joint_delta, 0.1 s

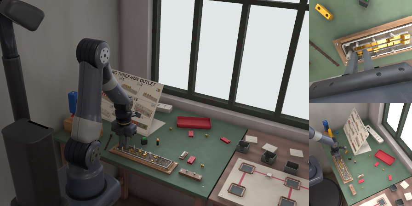R joints -2 20 120 0 40 3, 349 13 40, 0 0 -100, -1 -100 0, 16. Torso joints 484. Base. Camera -666 -685 882, 79 42 -45, 48 -87 3

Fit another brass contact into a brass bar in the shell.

R504469489500542502500
